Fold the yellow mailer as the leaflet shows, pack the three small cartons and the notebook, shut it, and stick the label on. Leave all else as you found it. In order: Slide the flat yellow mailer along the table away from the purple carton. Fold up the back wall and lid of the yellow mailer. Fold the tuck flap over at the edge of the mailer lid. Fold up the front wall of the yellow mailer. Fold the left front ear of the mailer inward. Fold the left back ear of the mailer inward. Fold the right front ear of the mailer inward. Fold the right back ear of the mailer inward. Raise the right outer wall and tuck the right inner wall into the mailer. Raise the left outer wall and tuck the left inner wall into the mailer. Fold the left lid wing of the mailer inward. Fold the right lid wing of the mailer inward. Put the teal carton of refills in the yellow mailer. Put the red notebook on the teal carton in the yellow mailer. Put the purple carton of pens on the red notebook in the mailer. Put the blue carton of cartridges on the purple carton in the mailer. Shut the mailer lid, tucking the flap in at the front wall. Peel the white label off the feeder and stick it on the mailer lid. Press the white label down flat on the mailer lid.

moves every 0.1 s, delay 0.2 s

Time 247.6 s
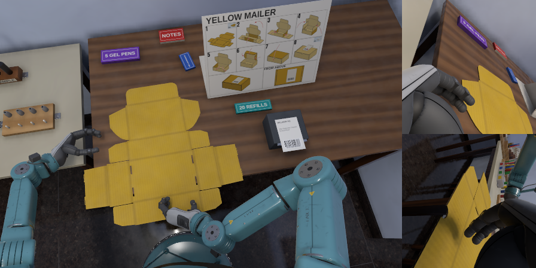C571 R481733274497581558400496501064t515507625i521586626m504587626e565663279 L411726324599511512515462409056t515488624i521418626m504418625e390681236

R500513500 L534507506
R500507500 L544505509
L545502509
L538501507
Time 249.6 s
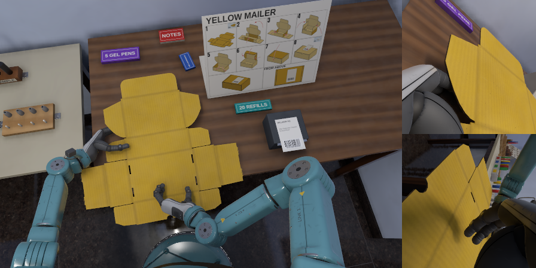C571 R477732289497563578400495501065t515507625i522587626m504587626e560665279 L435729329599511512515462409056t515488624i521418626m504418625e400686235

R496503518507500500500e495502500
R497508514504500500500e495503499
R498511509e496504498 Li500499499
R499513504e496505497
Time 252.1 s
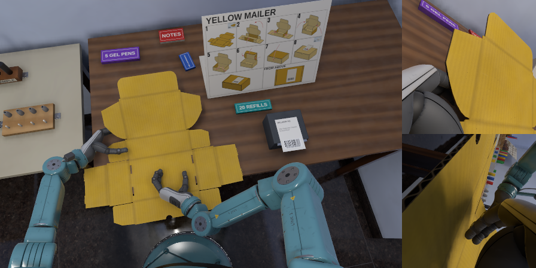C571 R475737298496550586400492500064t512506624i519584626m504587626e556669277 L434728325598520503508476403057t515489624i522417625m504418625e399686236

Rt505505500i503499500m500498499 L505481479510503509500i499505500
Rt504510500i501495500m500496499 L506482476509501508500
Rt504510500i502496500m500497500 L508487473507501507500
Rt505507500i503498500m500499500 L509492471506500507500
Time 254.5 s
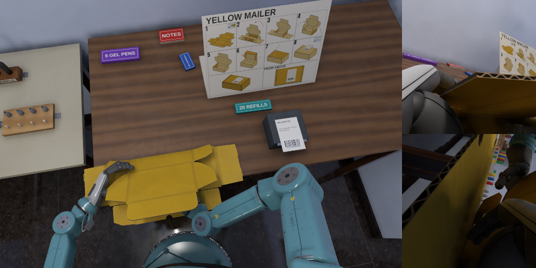C571 R475738298496551586400492500060t509510624i516584625m504585625e555670277 L442728295589540521513522403055t515489624i521417626m503420626e400696194

L491489524488505501500m499505498e472488531
L489495528489504499500m500501499e482490536
L488501529491504498500m500498500
L489505526494504497500m500496501
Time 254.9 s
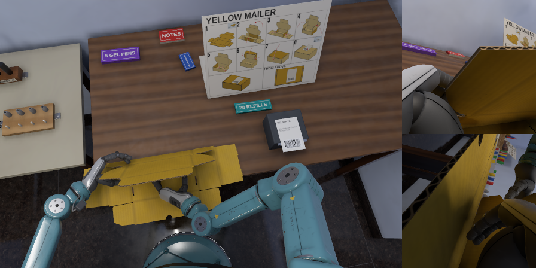C571 R475738298496551586400492500060t509510624i516584625m504585625e555670277 L440724302589544510507508401051t515489624i521417626m502428624e390692202

L490504519496503497500m501494501
L488503511m501493501
L484501504499500500500m502495501
L474500499m502497500
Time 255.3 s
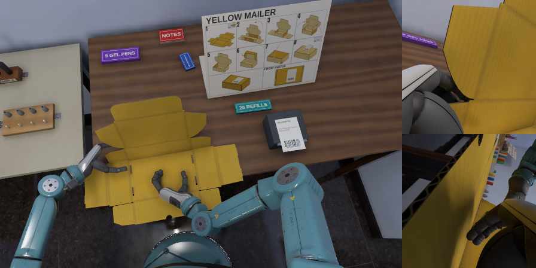C571 R475738298496551586400492500060t509510624i516584625m504585625e555670277 L435725311591541502503500400054t515489624i521417626m502422625e389690216

L460498497
L451493498501500501500
L450488499502499502500
L460478504506499502500
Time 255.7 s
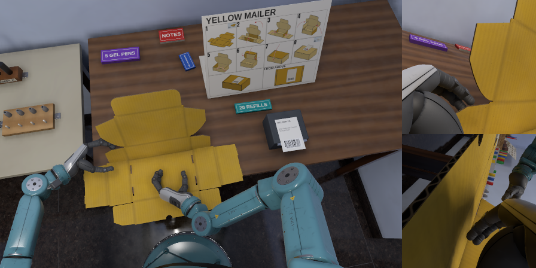C571 R475738298496551586400492500060t509510624i516584625m504585625e555670277 L422724310591541503503500400056t515489624i521417626m504418625e386688217

L475465512511499502500
L487456519514500501500
L493453521515500500500
L497453521515500499500e497494511
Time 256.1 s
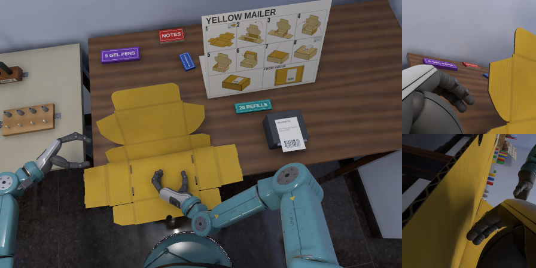C571 R475738298496551586400492500060t509510624i516584625m504585625e555670277 L408713313590543509504512401056t515489624i521417626m504418625e380684217

L500453522514500498500
L509461522512500495500
L526474521509502491500
L540488519506503489500
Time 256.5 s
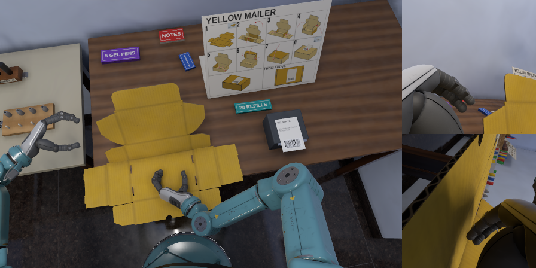C571 R475738298496551586400492500060t509510624i516584625m504585625e555670277 L407692322591538517504532405056t515489624i521417626m504418625e379682222

L548497517503502489500
L540502512501501492500
L521502506500501496500
hold
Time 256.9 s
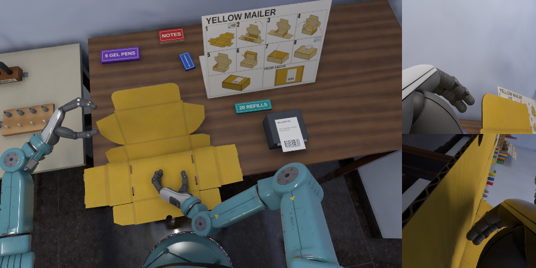C571 R475738298496551586400492500060t509510624i516584625m504585625e555670277 L424687329596523516506538408056t515489624i521417626m504418625e389685229

hold
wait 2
L499502502
L499503503
hold
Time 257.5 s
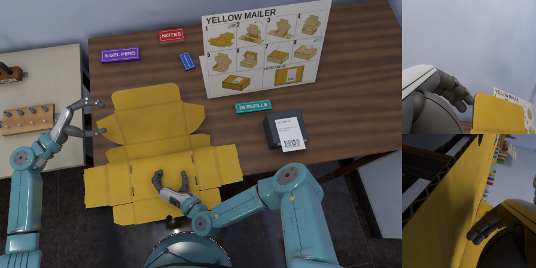C571 R475738298496551586400492500060t509510624i516584625m504585625e555670277 L427687329596522516507538408056t515489624i521417626m504418625e392686230

hold
hold
L499507513493498498500t500494500i500505500m500505500
L500512524487497497500t500488500i500511500m500511500
L502514525486497498500t500497500i500505500m500504500
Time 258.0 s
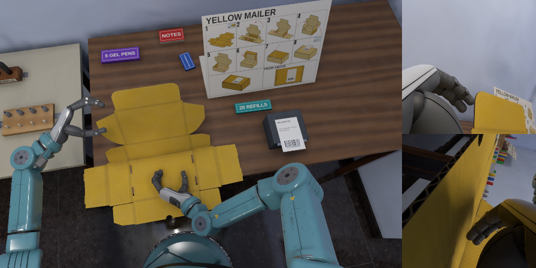C571 R475738298496551586400492500060t509510624i516584625m504585625e555670277 L427687330596522516507538408056t515489624i521417626m504418625e392686231

L504511519489498499500t501490499i500506499m500503500
L510508512493498499500t500499500i500503500m500502500
L517504507t500497500i500504500m500504500
L521502503500500500500t500492498i500506499
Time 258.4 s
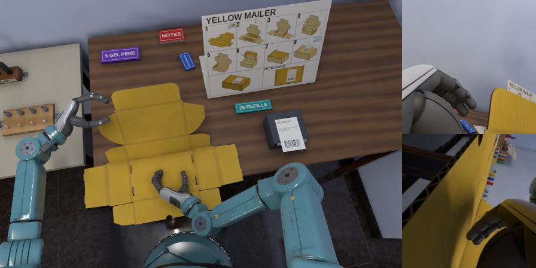C571 R475738298496551586400492500060t509510624i516584625m504585625e555670277 L428692338596521515511521403040t515481624i521426625m504425625e393682238

L520501501503500501500t502477494i500515496m500507498
L514500499511499504500t500498500i500502500m500501500
L506497497518498506500t499508502i500495502
L502496496523498508500t498514503i500491502
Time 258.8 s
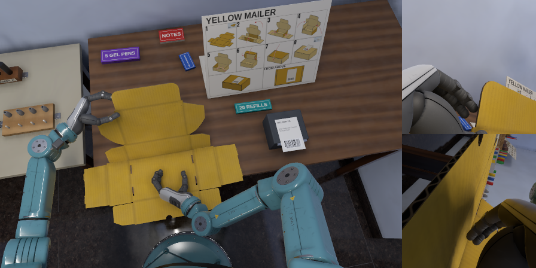C571 R475738298496551586400492500060t509510624i516584625m504585625e555670277 L436693339596521516511521403022t516469622i521435624m504430625e397683238

L501495495525498509500t499506501e511506496
L502495493525499510500t500502500i500499500
L503495491524499512500
L503495490524499512500
